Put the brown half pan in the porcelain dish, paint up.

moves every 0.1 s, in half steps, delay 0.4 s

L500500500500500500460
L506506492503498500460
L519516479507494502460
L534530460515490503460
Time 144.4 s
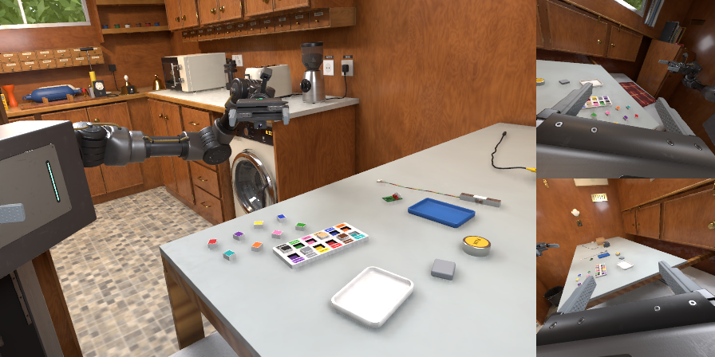C520 R426539336598507521521491403110e321566284 L492541457499507400400496501110e450576550

L547544444521486503460
L553550436527482503461
L556554436528478505500
L554552440531478505500
L551554440531478505500
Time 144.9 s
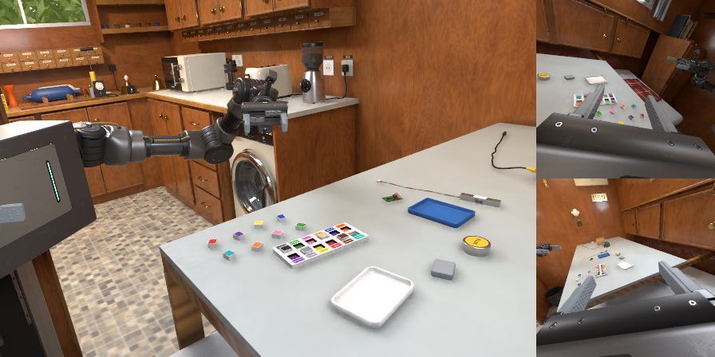C520 R426539336598507520521491403110e321566284 L497545451503514401400494496065e452575547

L550552441531478505500e524458445
L550554441531478505500e523458438
L550554444530478504500e522462431
L547558441530478504500
L544556444528480505500
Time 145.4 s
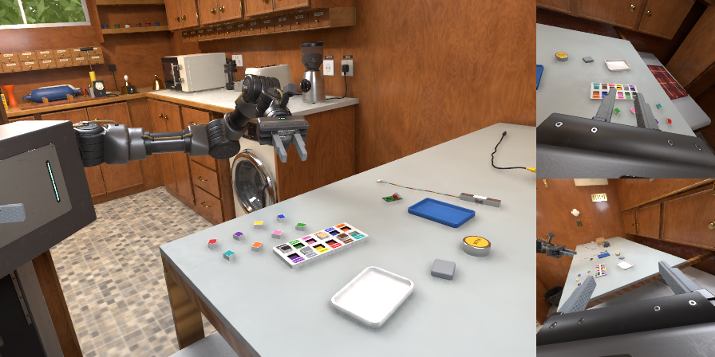C520 R426540336598507520521491403110e321566284 L510559435519539410403493477033e460568533

L538552449524482503500
L528542462518486503500
L519532473513490502500
L511520485
L505510493503496500500
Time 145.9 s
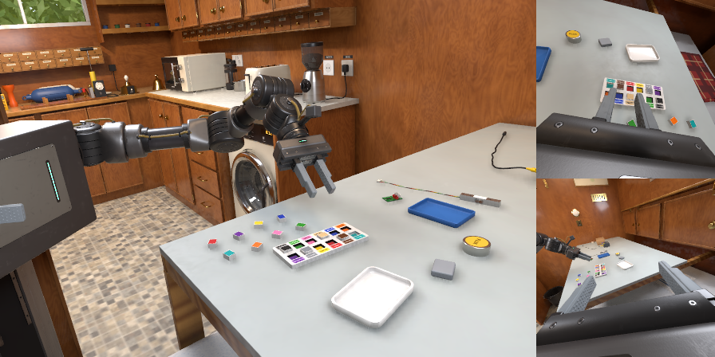C520 R426540336598507520521491403110e321566284 L523573420531561427409497459033e466558514

L502502499502498499500
hold
hold
L502506493
L505520485
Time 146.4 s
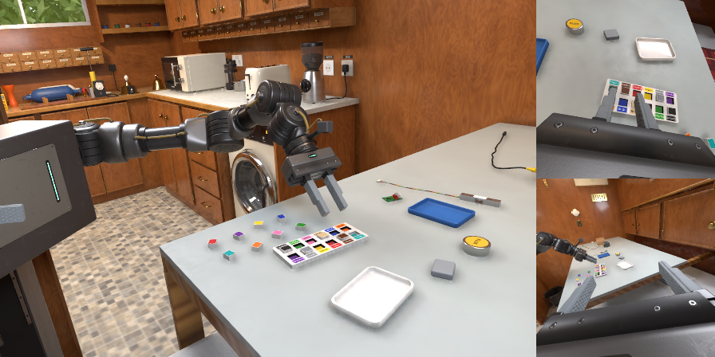C520 R426540336598507521521491403110e321566284 L526579415535567434412500453033e467556504

L507530478
L509532477
L509524479
L508520482
L507514486
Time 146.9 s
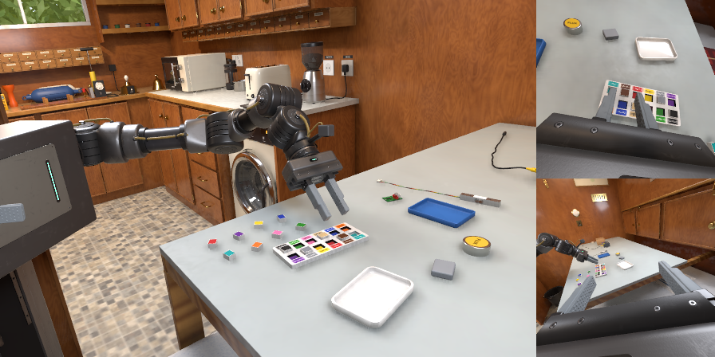C520 R426540336598507521521491403110e321566284 L527583412535567434412500453033e467557501

L505512490
L503506495
hold
hold
L500498500500500500467
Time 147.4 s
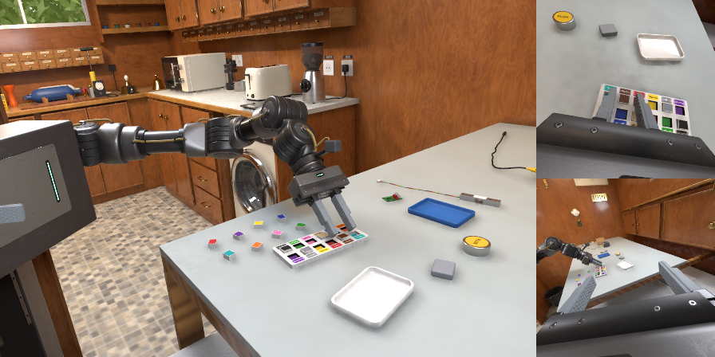C520 R426540336598507521521491403110e321566284 L529588408535567434412500453033e467559497

hold
L500500500
hold
hold
L500494500
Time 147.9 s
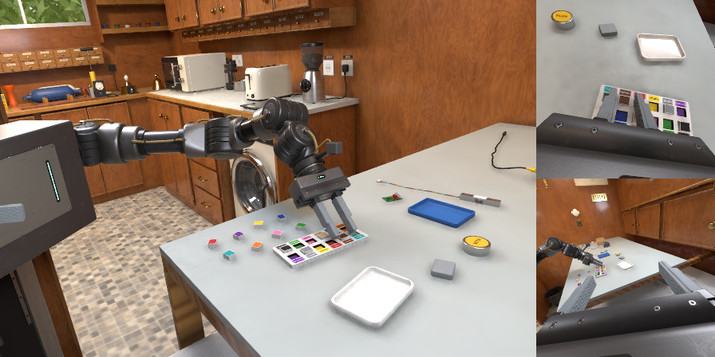C520 R426540336598507521521491403110e321566284 L529588408535567434412500453023e466559496

L500486500
L500474494
L500464487
L498460470500494500500
L499462450500488500500
L502468429500482500500
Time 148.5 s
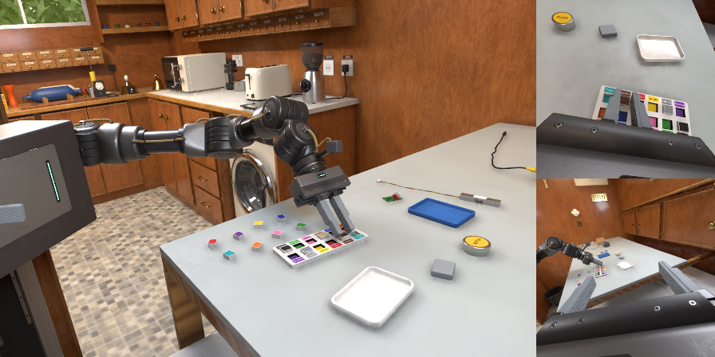C520 R426540336598507521521491403110e321566284 L529586407535567434412500453018e466557496

L504474412500476500500
L502486404502470499500
L503494400502468499500
L503504405500470497500
L504514415499476498500
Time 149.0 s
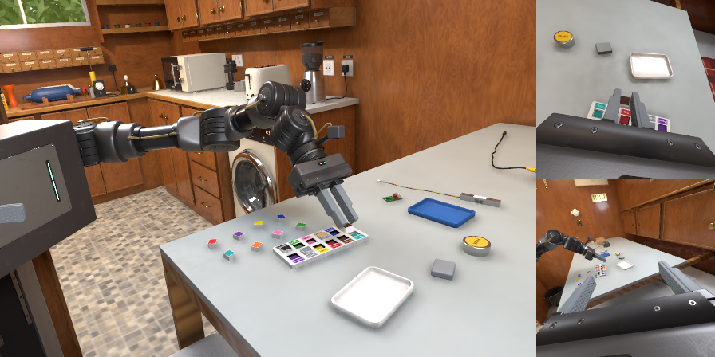C520 R426540336598507520521491403110e321566284 L530578398539567437415500447018e465550485

L502522438499482498500
L501526462502486499500
L503520482
L500510494500496500500e488504484
hold
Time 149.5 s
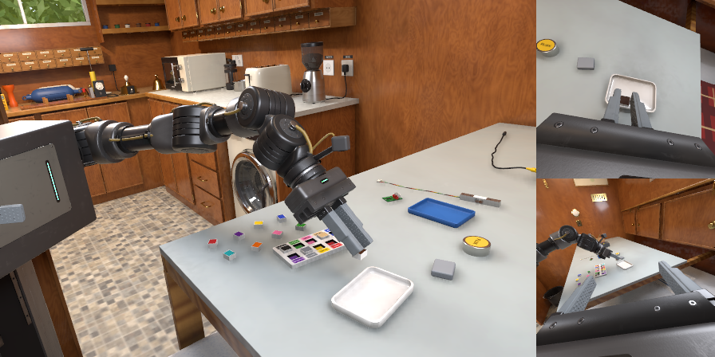C520 R426540336598507520521491403110e321566284 L530577373553567448431500428018e454542455

hold
L500502500
L499512498e515518514
L500524500e522532523
L503528503e521532521
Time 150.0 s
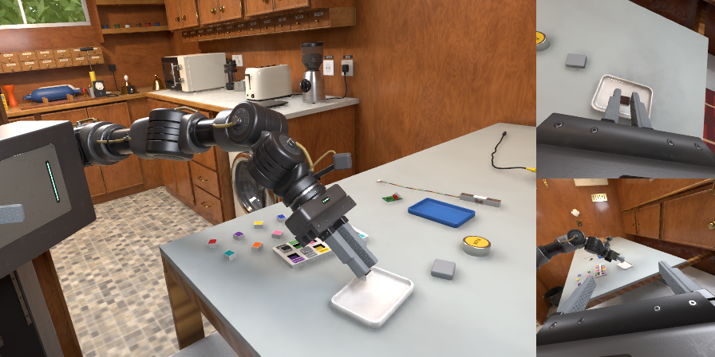C520 R426540336598507521521491403110e321566284 L530581368557567453436500423018e446542443

L501524502e513524515
L500518500e505516509
L499512498e501510504
L499508498e500506500
Le498502501
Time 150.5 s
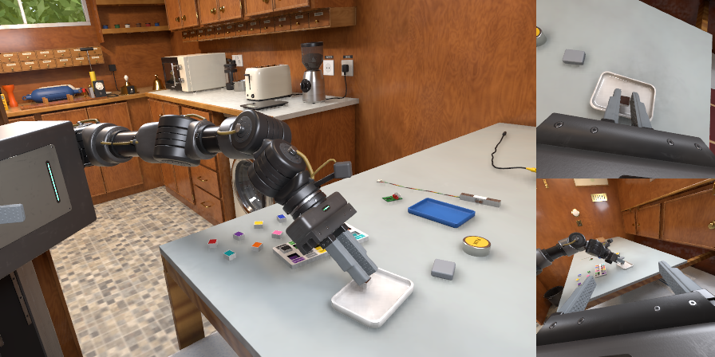C520 R426540336598507521521491403110e321566284 L531585368557567453436500423018e449547446

hold
hold
L500502500500500500517
hold
hold
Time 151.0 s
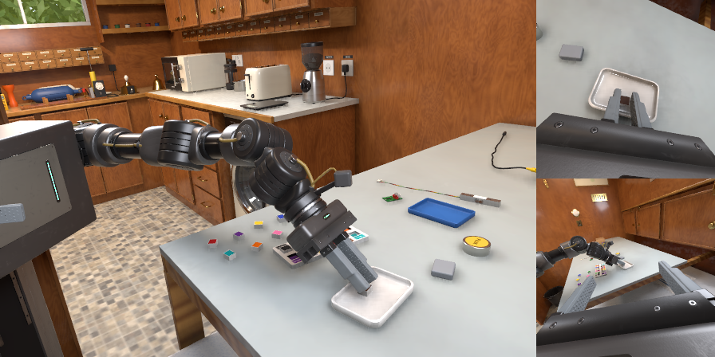C520 R426540336598507521521491403110e321566284 L531588368557567452436500423018e450549448

hold
L497490503
L492478507
L486464515
L479450521
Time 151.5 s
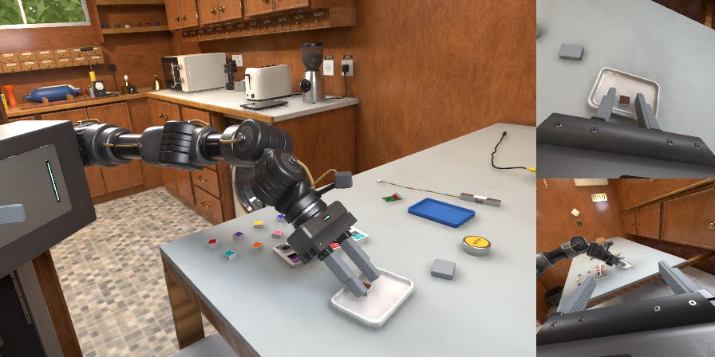C520 R426540336598507521521491403110e321566284 L531589368557567453436500423035e450549448

L467438529
L456430538
L450430543
L450434543
L458448537
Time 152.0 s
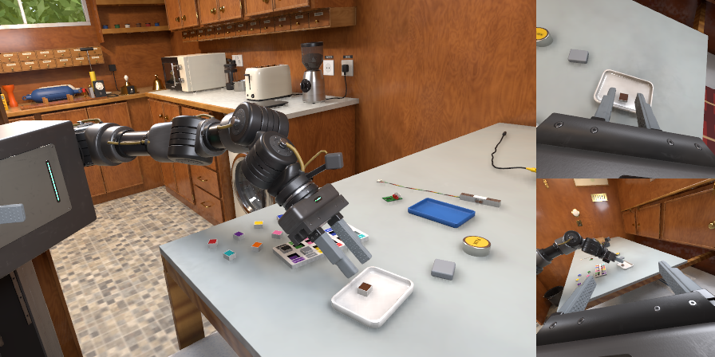C520 R426540336598507521521491403110e321566284 L526578372557567452436500423035e455548457

L467462529
L479478518
hold
L498498501
hold
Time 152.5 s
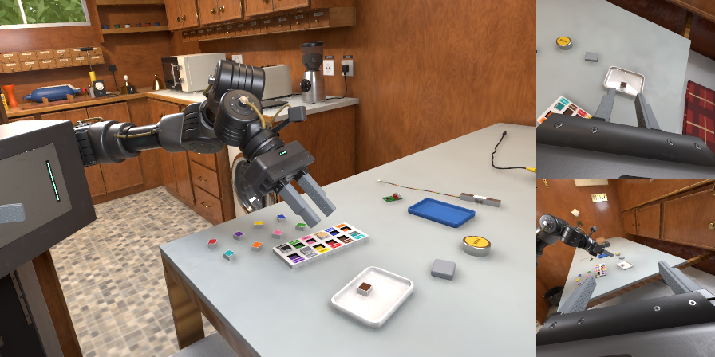C520 R426539336598507521521491403110e321566284 L515564381558566452436501423035e459544466

hold
hold
hold
hold
hold
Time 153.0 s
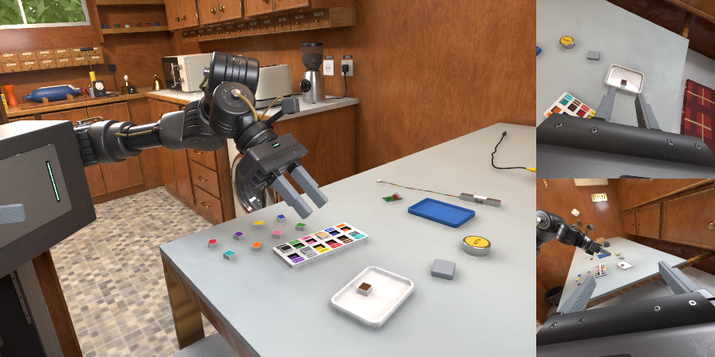C520 R426540336598507521521491403110e321566284 L513562382557567452436500423035e460543467

hold
hold
hold
hold
hold
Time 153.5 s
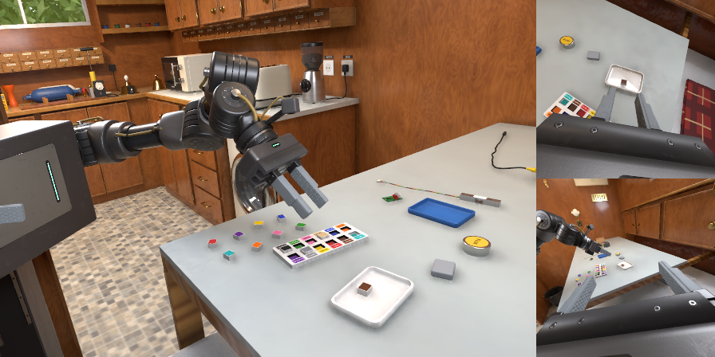C520 R426540336598507521521491403110e321566284 L513562382557567452436500423035e460543467

done
